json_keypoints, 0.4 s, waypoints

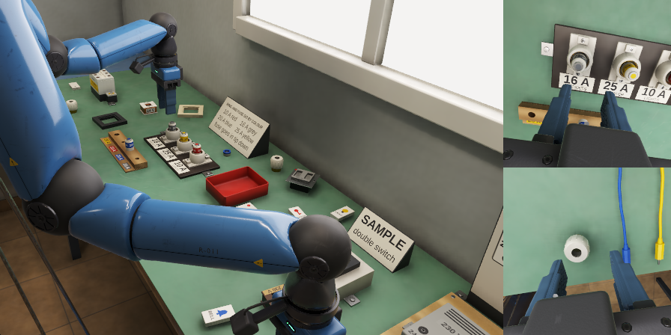R 363 -509 77, 0 0 -100, 0 -100 0, 54. L 534 337 122, 0 0 -100, -1 -100 0, 38. Base. Camera 73 -800 635, 48 72 -50, 84 -53 4
{"right": {"points": [363.4, -509.4, 196.7, 363.4, -472.6, 76.7, 363.4, -546.1, 76.7]}, "left": {"points": [533.9, 336.8, 242.5, 534.1, 308.0, 122.5, 534.5, 365.6, 122.5]}, "base": [0.0, 0.0, 0.000]}

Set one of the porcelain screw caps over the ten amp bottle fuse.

{"right": {"points": [368.3, -495.5, 161.9, 368.2, -458.6, 41.9, 368.2, -532.6, 41.9]}, "left": {"points": [534.8, 336.8, 242.2, 534.7, 308.0, 122.2, 534.7, 365.7, 122.3]}, "base": [0.9, 0.2, 0.000]}
